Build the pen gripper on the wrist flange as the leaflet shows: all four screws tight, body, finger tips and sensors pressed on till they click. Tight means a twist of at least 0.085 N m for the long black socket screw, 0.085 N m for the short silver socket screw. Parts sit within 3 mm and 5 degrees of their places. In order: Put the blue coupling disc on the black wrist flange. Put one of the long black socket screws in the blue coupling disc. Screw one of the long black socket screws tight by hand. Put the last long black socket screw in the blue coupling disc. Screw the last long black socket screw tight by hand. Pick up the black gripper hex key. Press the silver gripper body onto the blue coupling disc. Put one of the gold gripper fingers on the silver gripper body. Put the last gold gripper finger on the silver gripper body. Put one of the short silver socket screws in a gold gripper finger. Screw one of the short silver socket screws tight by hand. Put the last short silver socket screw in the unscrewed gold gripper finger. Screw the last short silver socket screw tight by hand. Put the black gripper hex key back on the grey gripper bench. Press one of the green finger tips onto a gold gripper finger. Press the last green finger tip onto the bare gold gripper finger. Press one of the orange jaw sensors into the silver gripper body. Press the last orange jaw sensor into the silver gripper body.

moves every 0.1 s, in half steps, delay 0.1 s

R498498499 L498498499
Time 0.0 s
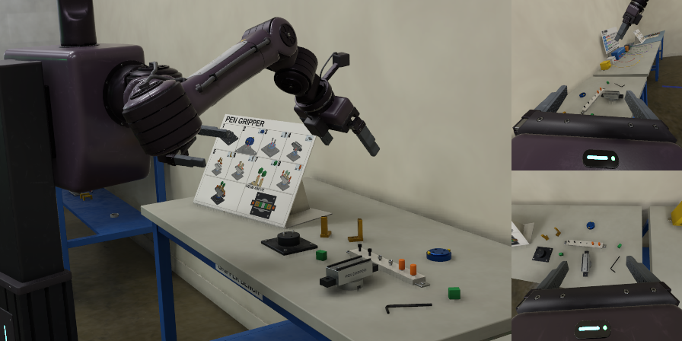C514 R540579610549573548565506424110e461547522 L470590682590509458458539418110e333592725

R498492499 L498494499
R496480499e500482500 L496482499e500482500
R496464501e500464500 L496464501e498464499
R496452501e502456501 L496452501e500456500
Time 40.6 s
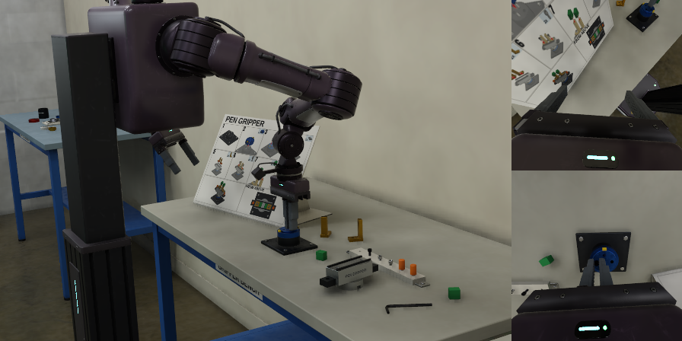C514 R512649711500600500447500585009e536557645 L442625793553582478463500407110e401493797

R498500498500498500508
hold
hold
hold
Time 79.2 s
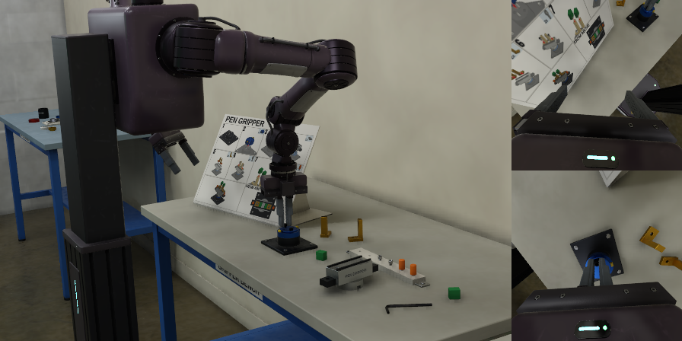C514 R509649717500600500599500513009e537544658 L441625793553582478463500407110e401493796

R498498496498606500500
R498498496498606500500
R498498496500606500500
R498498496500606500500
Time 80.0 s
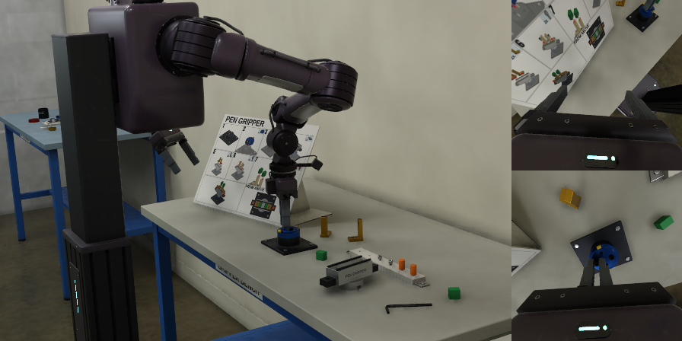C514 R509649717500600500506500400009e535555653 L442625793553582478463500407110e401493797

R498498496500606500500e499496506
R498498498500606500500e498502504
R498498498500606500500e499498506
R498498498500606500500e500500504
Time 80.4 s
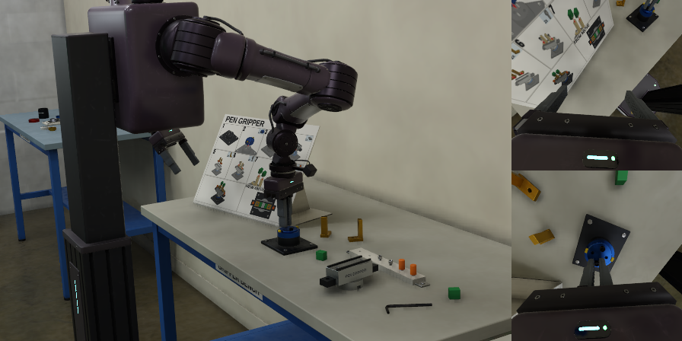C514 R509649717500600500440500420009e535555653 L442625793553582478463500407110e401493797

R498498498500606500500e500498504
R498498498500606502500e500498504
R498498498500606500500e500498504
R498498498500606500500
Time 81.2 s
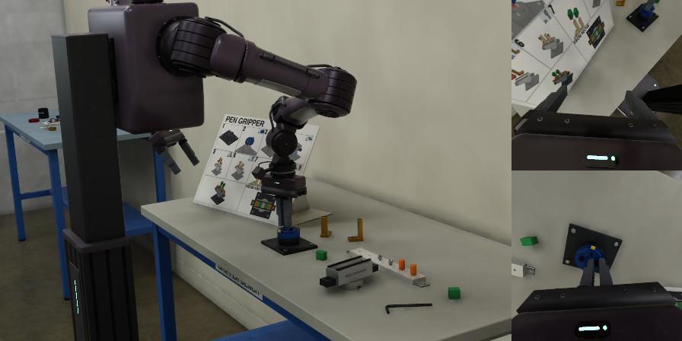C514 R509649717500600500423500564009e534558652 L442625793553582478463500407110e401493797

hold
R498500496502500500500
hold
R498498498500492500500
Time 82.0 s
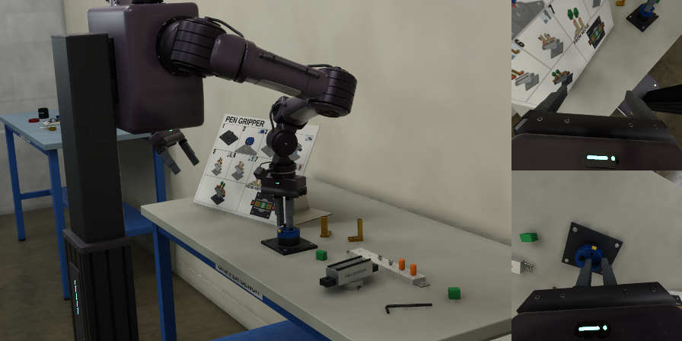C514 R509649717500600500414500551018e535556653 L441625793553582478463500407110e401493797

R500498498500394500500
R498498498500394500500e504468517
R498498498502394500500
R498498498500394500500
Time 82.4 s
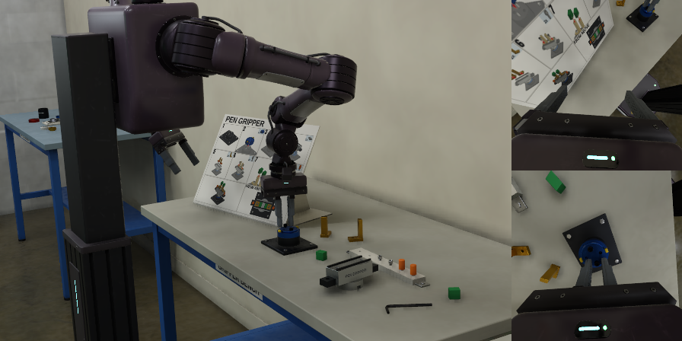C514 R509649717500600500404500472018e536550656 L442625793553582478463500407110e401493797

R498498496500394500500e502466520
R500498498500394500500
R500498498500394500500
R498498498500394500500e496466524
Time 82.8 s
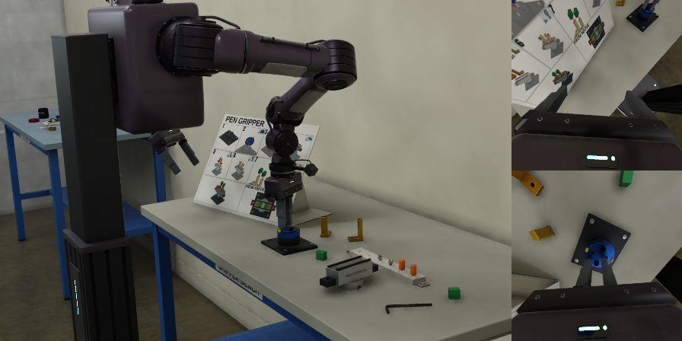C514 R509649717500600500454500411018e536542660 L441625793553582478463500407110e401493797

R500500496502394500500
R500498498502394500500
R498498498500394500500
R498498498500394500500e494482516
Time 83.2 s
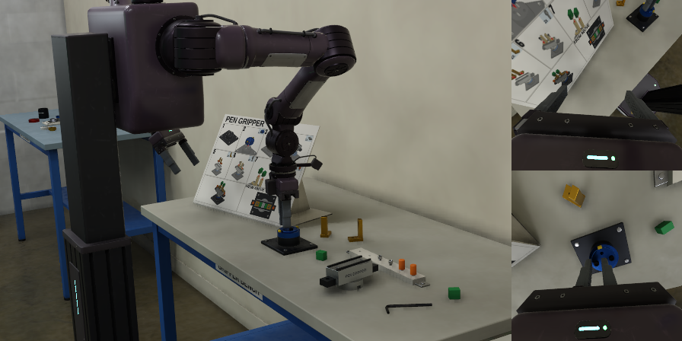C514 R509649717500600500533500406018e536535664 L441625793553582478463500407110e401493797

R500498496500394500500e497494506
R500498496500394500500e498496504
R498500498500394500500e498500504
R498500498500394500500e498504504
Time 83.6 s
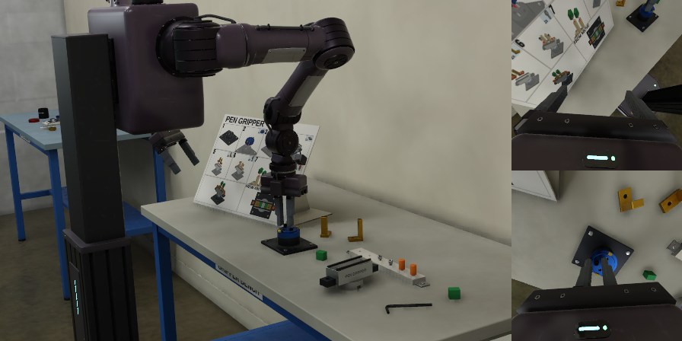C514 R509649717500600500592500460018e535532666 L442625793553582478463500407110e401493797

R500498498500394500500e500502500
R500498498502394500500e500500500
R498500496500394500500e500500502 Le500500500
R500498498500394500500e498498504
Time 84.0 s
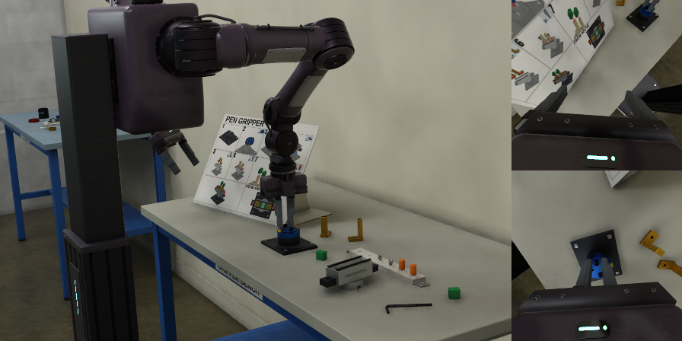C514 R509649717500600500592500539018e535532666 L441625793553582478463500407110e401493797

R498500498500394500500e498504504
R498500498500394500500
R498498498500394500500
R500498498500402500500
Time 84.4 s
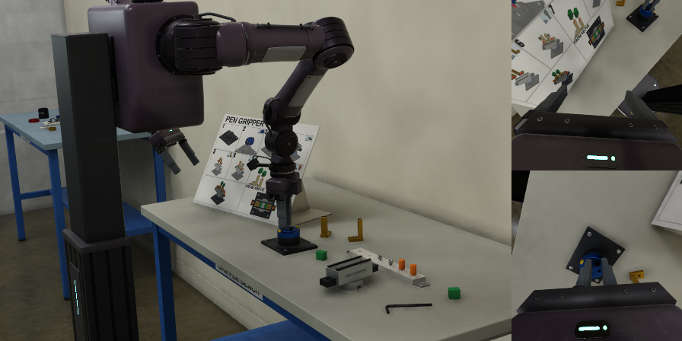C514 R509649717500600500535500594018e534531667 L441625793553582478463500407110e401493797

R500498498500440500500
R498498496500480502500
hold
R500500498500500500483
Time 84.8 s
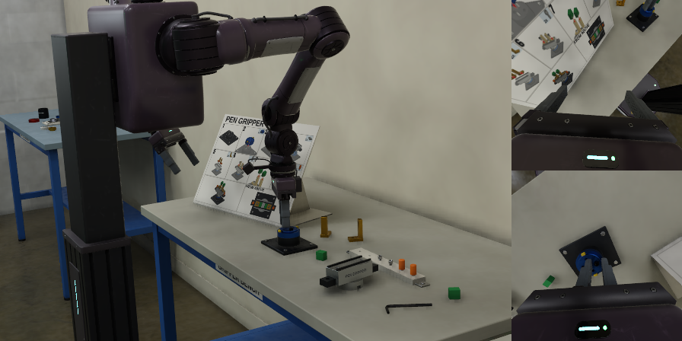C514 R509649717500600500488500599018e533526670 L441625793553582478463500407110e401493797

hold
R498498498
hold
hold
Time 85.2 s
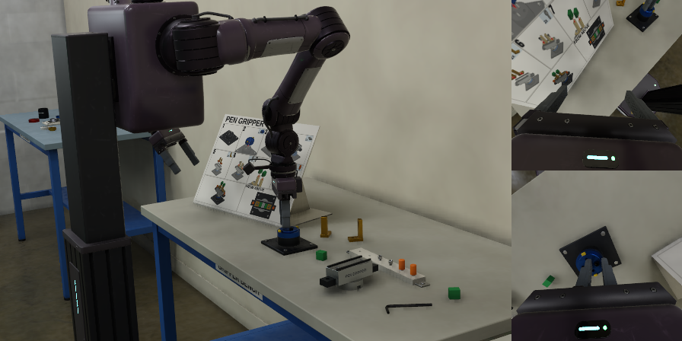C514 R509649717500600500488500599014e532527670 L442625793553582478463500407110e401493797

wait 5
R500498496
hold
hold
R500498496500546500500
R500498496500592500500
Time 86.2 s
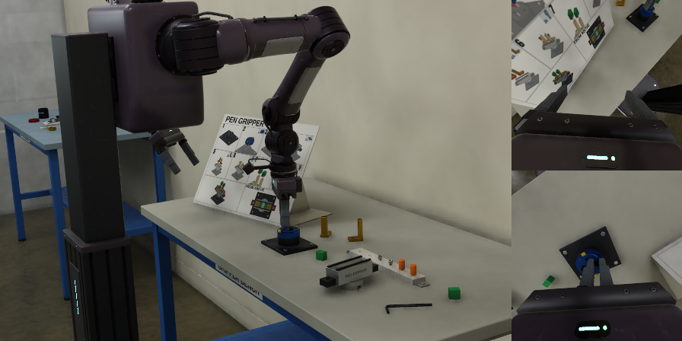C514 R509649717500600500493500600009e533527670 L441625793553582478463500407110e401493797

R500498496500604498500
R501498494500604498500
R501498494500606500500
R501498494500606500500
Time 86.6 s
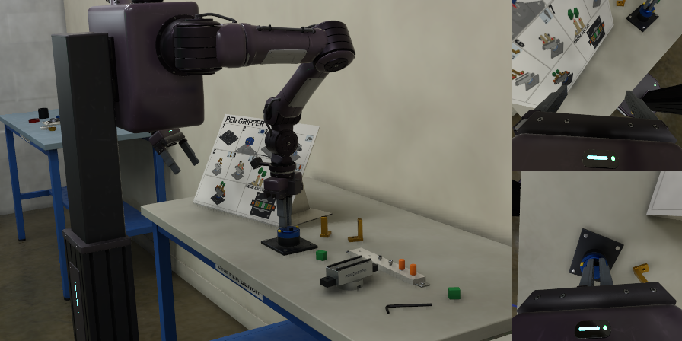C514 R509649717500600500566500575009e535534665 L442625793553582478463500407110e401493797

R501500494500606500500
R498500496500606500500
R498500496498606500500
R498500496498606500500
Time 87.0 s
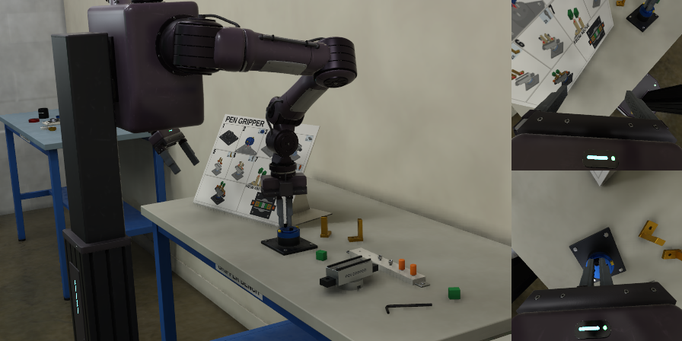C514 R509649717500600500600500503009e536542659 L441625793553582478463500407110e401493797

R500500496500606500500
R500500496500606500500e497530486
R500500496500606500500
R500500496500608500500
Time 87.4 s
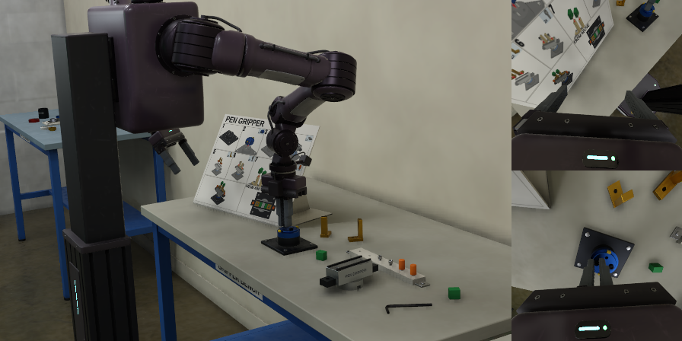C514 R509649717500600500578500437009e536549656 L441625793553582478463500407110e401493797

R500500496500606500500
R500500496500606500500e496512500
R500500496498606500500e500500504
R500500496498606500500e499498506
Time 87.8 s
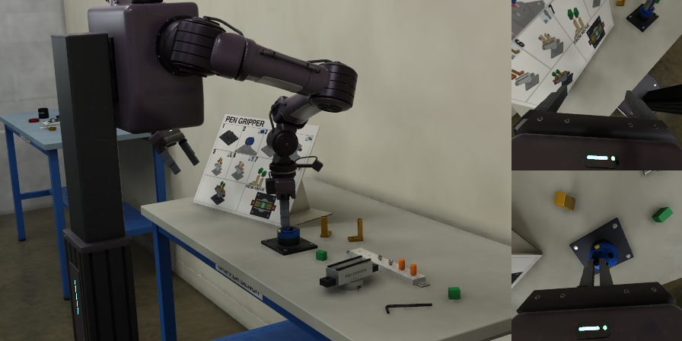C514 R509649717499600501507501400009e535555653 L441625793553582478463500407110e401493797

R501500494500606500500e500498504
R501500494500606500500e500498504
R501500494498606500500e498504504
R501500494498606500500e497502506
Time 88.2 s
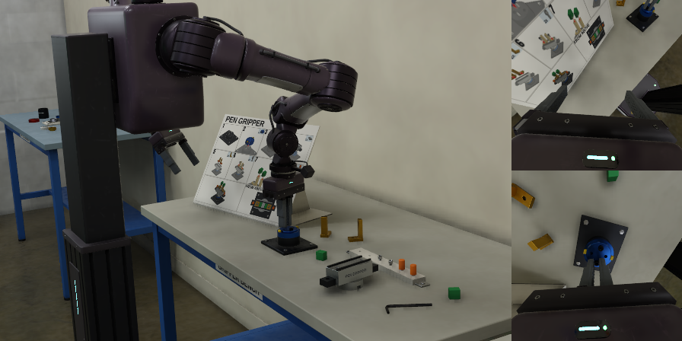C514 R509649717499600501425500434009e535554653 L441625793553582478463500407110e401493797

R501500494498606500500e497500506
R501500494498606500500e499494508
R501500494498606500500e499500506
R501500494500606500500e499498506
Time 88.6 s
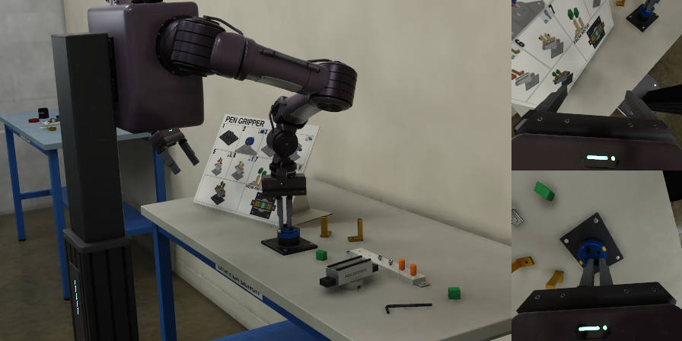C514 R509649717500600500400500510009e535554653 L441625793553582478463500407110e401493797

R501500494500604500500
R501500494498598500514e494516499
R501500494498562500508
hold
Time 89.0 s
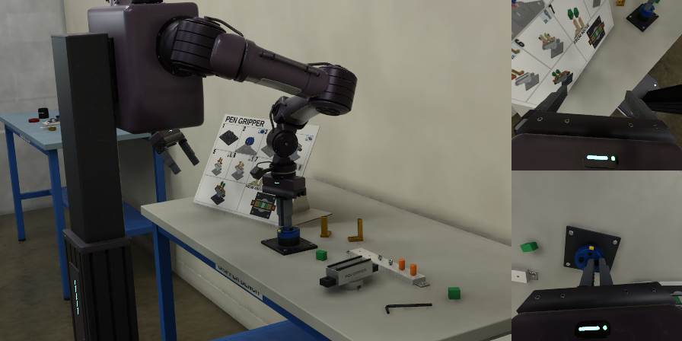C514 R509650717500600500433500574009e535556652 L441625793553582478463500407110e401493797

R498498498
hold
hold
R498500498500492500500
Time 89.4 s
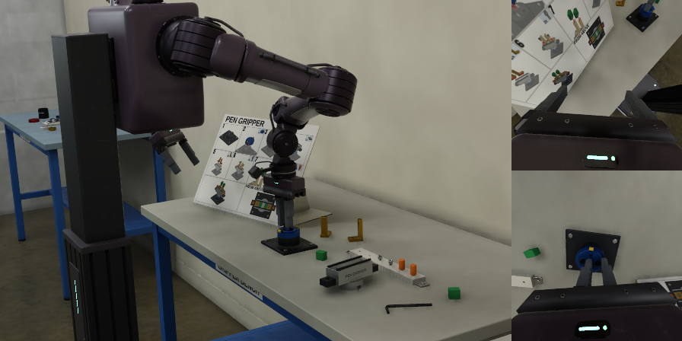C514 R509649717500600500436500577017e535557652 L442625793553582478462500407110e401493797

R500500498500456500500
R500498498502416500500
R498498498502398500500e507470515
R498498496500394500500
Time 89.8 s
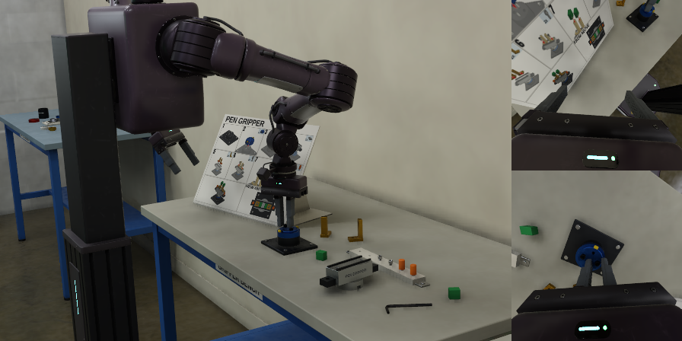C514 R509650717500600500414500551017e535555653 L442625793553582478463500407110e401493797

R498498498500392500500
R498498498500394500500e502470518
R500498498500394500500
R500498498500394500500
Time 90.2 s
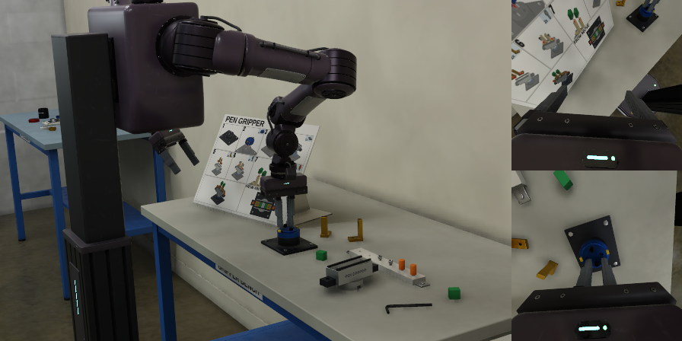C514 R509649717500600500407500463017e536548656 L441625793553582478463500407110e401493797

R498500498502394500500e500464522
R498498498502394500500
R498498498500394500500
R498498496500394500500
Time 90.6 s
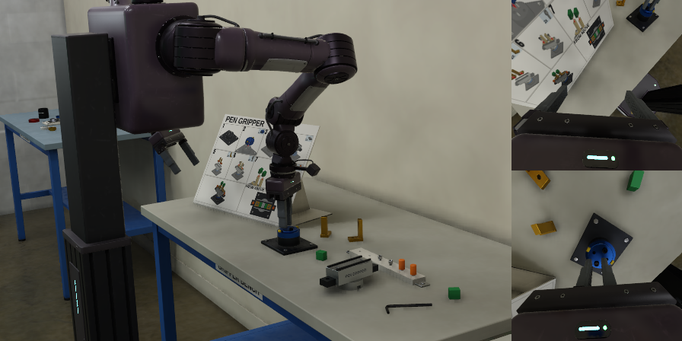C514 R509650717500600500464500407017e536540661 L441625793553582478463500407110e401493797

R500498498500394500500e494462523
R500498498500394500500e494476517
R500498498500394500500
R500500496502396500500e497498506
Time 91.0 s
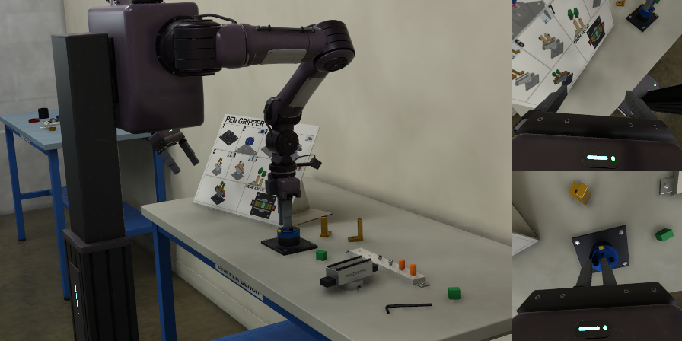C514 R509649717500600499543500410017e535534665 L441625793553582478463500407110e401493797

R498500498502394500500e500510498
R498498496500394500500e500500500
R500498498500394500500e497498506
R498498498500394500500e500506498
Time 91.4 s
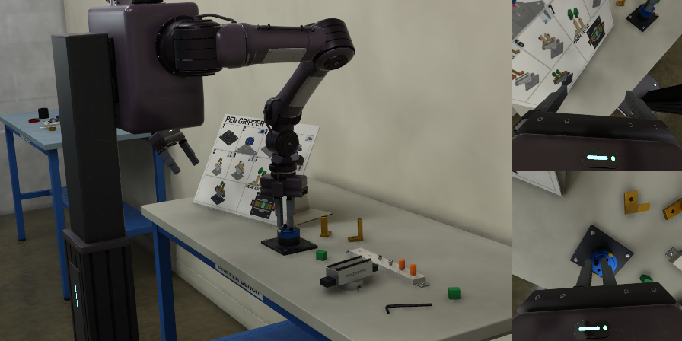C514 R509650717500600500595500469017e535533665 L442625793553582478463500407110e401493797

R498498498500394500500e498502504
R500500498500394500500e497496506
R500500498500394500500e500502500
R500498498500394500500e500500500
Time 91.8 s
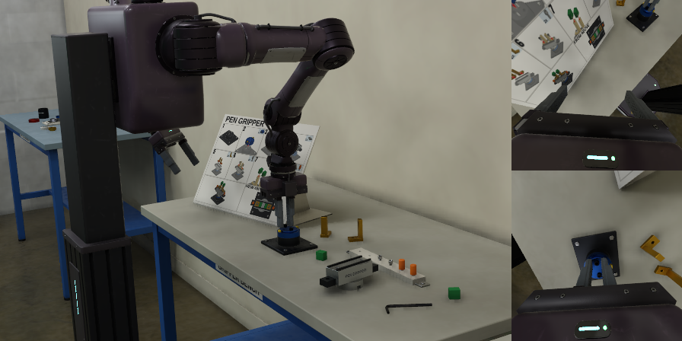C514 R509650717500600499588500548017e535533666 L441626793553582478463500407110e401493797

R500498498502394500500e498496504
R498500496500394502500e495488510
R498500496500394500500
R498500498500402500500
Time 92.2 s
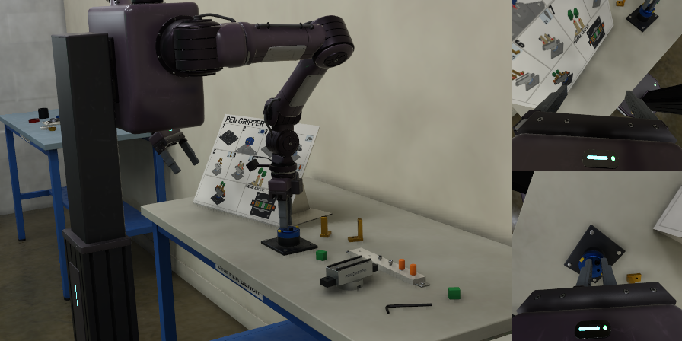C514 R509650717500600500535500594017e534531666 L442625793553582478463500407110e401493797

R498496500500438500500
R498498498
hold
R500498496500500500483
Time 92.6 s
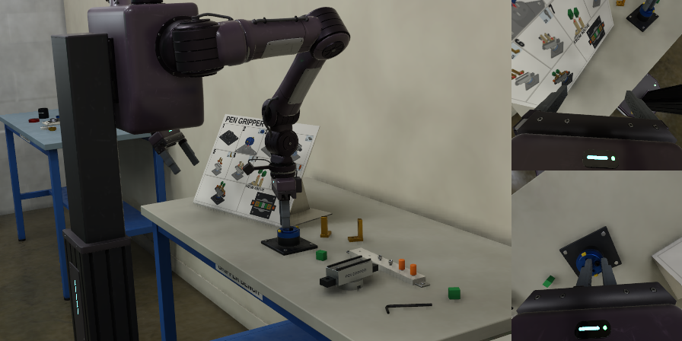C514 R509650717500600500488500599017e533527670 L441625793553582478463500407110e401493797

R500498498
hold
hold
hold
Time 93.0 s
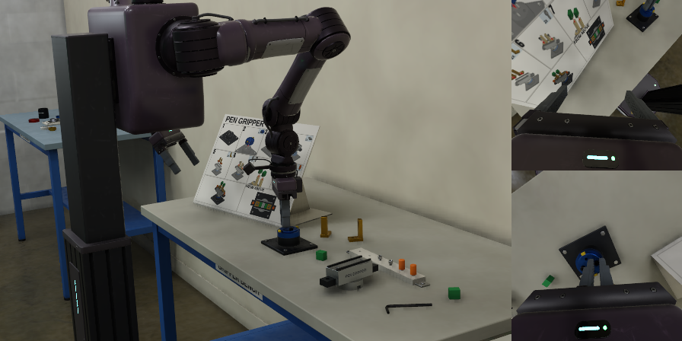C514 R509649717500600500488500599009e533527670 L442625793553582478463500407110e401493797

hold
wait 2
R498500496500546500500
R498500496500592500500
R498500496500606500500
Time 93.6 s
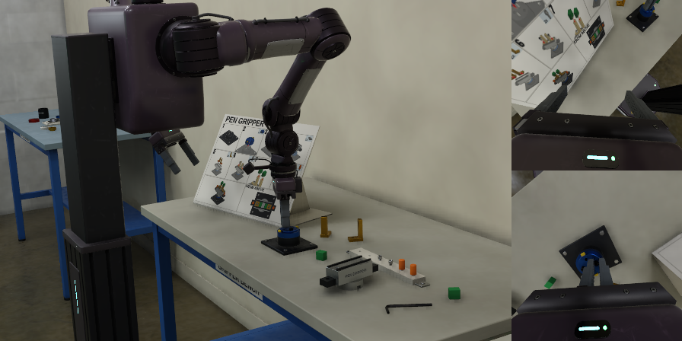C514 R509649717500600500492500600009e533528669 L441625793553582478463500407110e401493797

R498500496500606500500
R498500496500606500500
R498500496500606500500
R498500496500606500500
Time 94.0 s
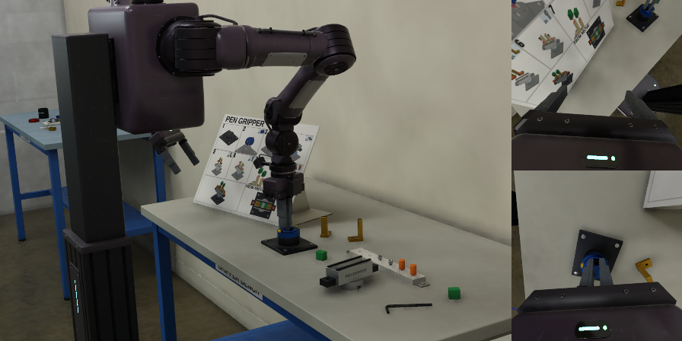C514 R509649717500600500574500567009e536537663 L442625793553582478463500407110e401493797

R498500496500606500500
R498500496500606500500
R500500496500606500500
R500500496500606500500
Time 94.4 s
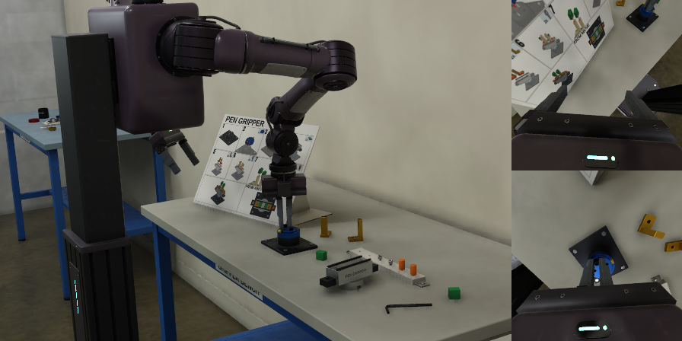C514 R509650717500600500600500502009e536545658 L442625793553582478463500407110e401493797

R500500496500606500500
R500500496500606500500
R500500496500606500500e495524491
R500500496500606500500
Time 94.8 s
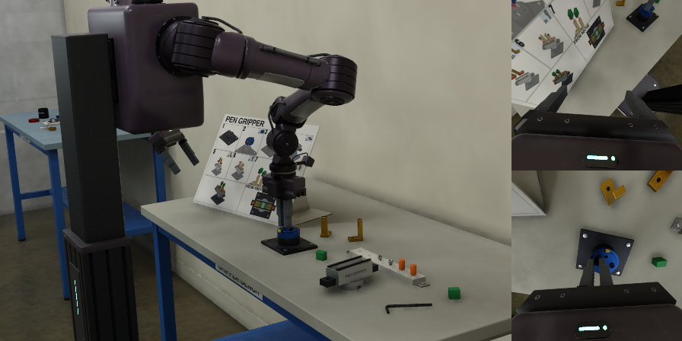C514 R509650717499600500563501422009e536552654 L441625793553582478463500407110e401493797

R500500496498606500500e496508502
R500500496498606500500
R500500496498606498500e499498506
R500500496500606500500
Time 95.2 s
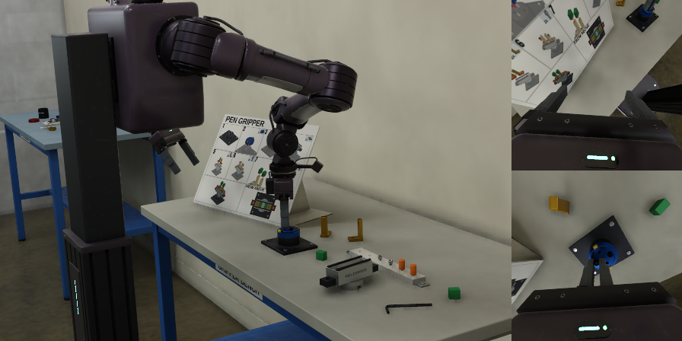C514 R509650717499600500486500401009e535555653 L441625793553582478463500407110e401493797

R501500494500606500500e500496504
R501500494498606500500
R501500494498606500500e499496508
R501500494500606500500
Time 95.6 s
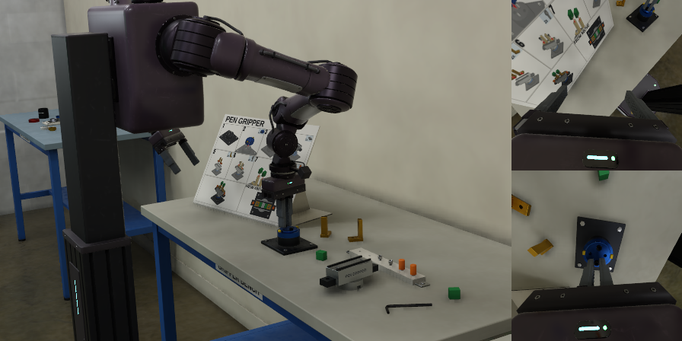C514 R509650717500600500418500442009e535556652 L441625793553582478463500407110e401493797

R501500494500604500500e499498506
R501500494498606500500e501492510
R501500494498606500500e499496510
R501500494498606500500e498506502
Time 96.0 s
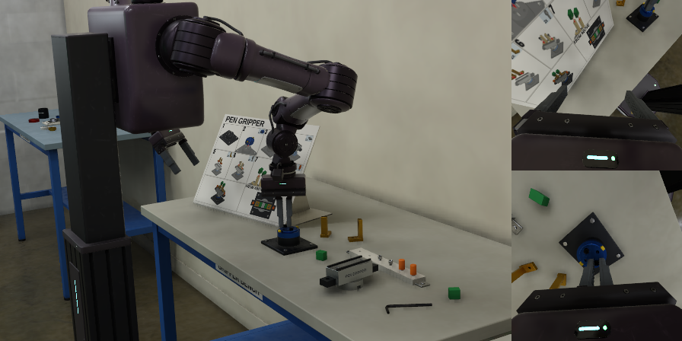C514 R509650717500600501402500519009e535555653 L441625793553582478463500407110e401493797

R499500494500598500514
R499500494500560500508
R499500494500520500500
hold
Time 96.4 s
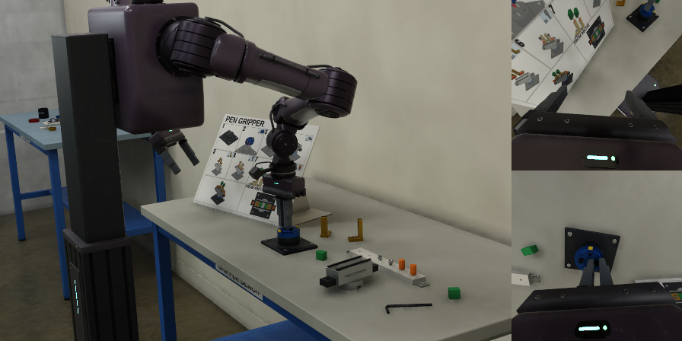C514 R509650717500600501435500576009e534558652 L442625793553582478463500407110e401493797

hold
hold
R500498500500492500500
R500498500500454500500
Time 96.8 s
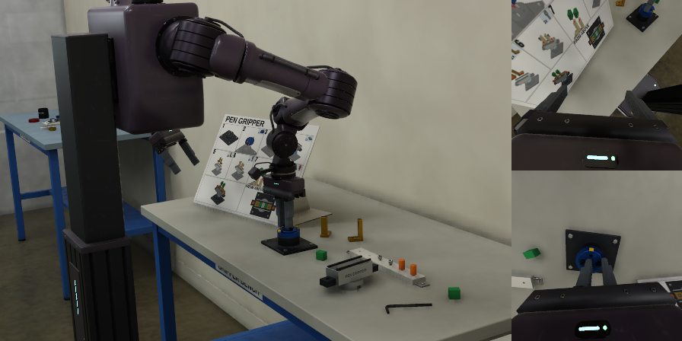C514 R509650717500600500436500577017e534558651 L442625793553582478462500407110e401493797

R498498500500414500500e505476515
R498498498500398500500
R500498498500394500500e506468517
R498498498500394500500
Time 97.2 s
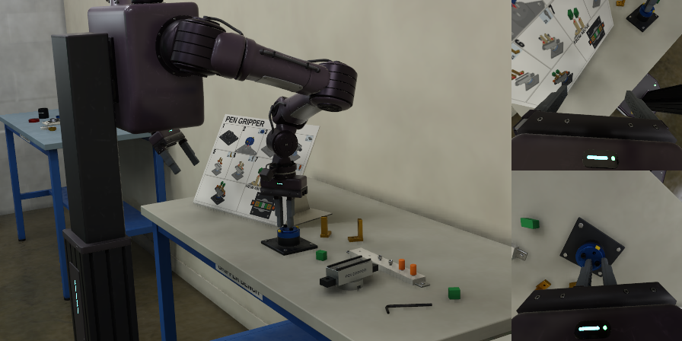C514 R509650717500600500409500542017e535554654 L442625793553582478463500407110e401493797

R498498498500394500500
R498500498500394500500e502468518
R500498498502394500500
R500498498502394500500
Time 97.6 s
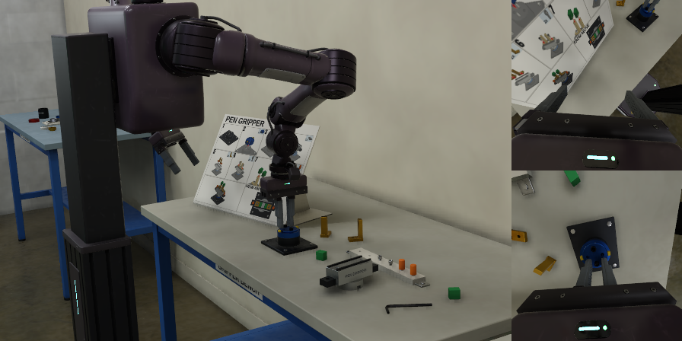C514 R509650717500600500411500454017e536547657 L442625793553582478463500407110e401493797

R498500496500394500500e497466526
R498498498500394500500
R500498498500394500500
R500498498500394500500
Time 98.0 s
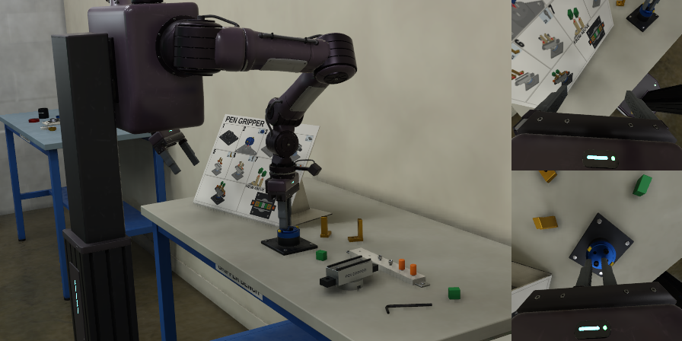C514 R509650717500600500473500404017e536539661 L441625793553582478463500407110e401493797

R498498498500394500500
R498498496502394500500e494482516
R498498496502394500500e497496506
R500498496500394500500e500498500
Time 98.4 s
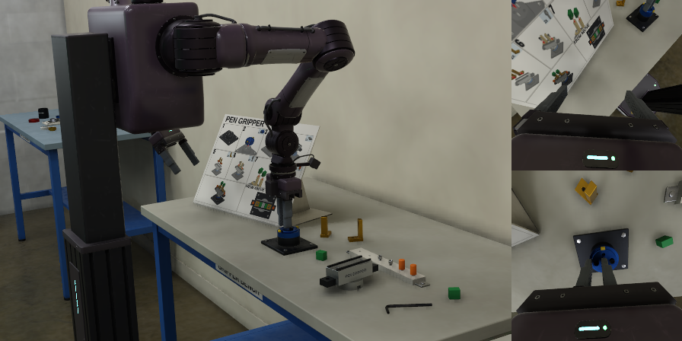C514 R509650717500600500552500414017e535533665 L441625793553582478463500407110e401493797

R500500498500394500500e497502506
R500500498500394500500e498504504
R500498498500394500500e500498500
R500498498502396500500e500500500
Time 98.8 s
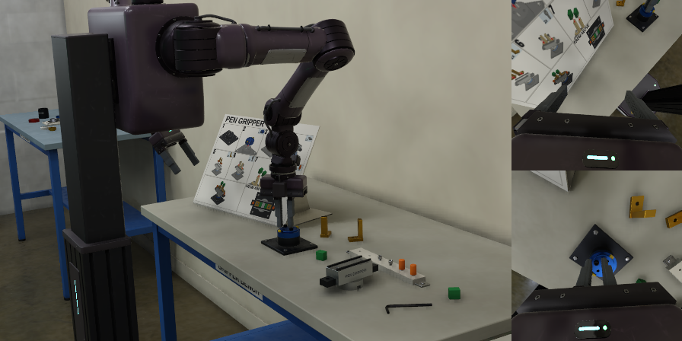C514 R509650717500600499598500479017e535533666 L442625793553582478463500407110e401493797

R498498498500394500500e498500504
R498498498500394500500e498500504
R498502498500394500500e500502500
R500500498500394500500e500504500
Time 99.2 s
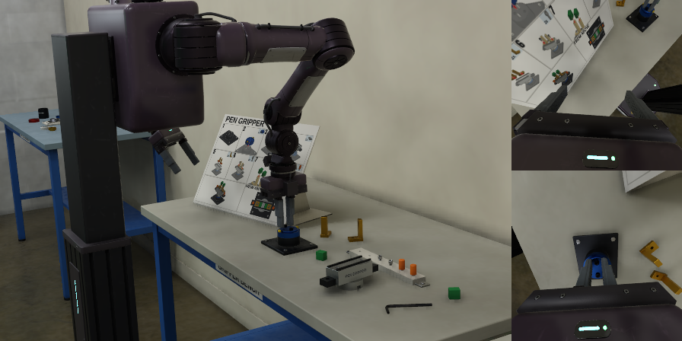C514 R509649717500600500588500548017e535533666 L442625793553582478463500407110e401493797

R500496498500394500500
R498498498500394500500e492476517 Le500502504
R498500498500402500500
R500500498500440500500
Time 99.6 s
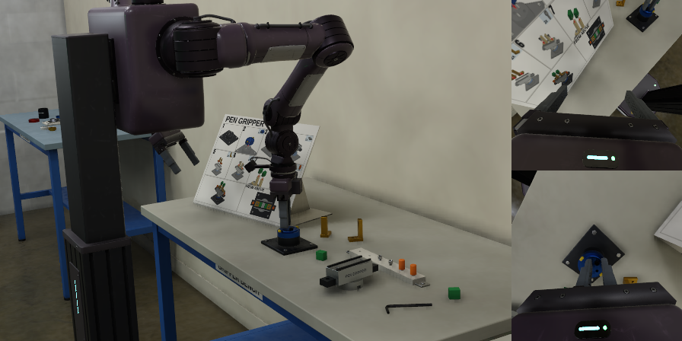C514 R509650717501600500525500597017e534530668 L442625793553582478463500407110e402493797

R498498496500478500500
hold
R500498496500502500483
hold
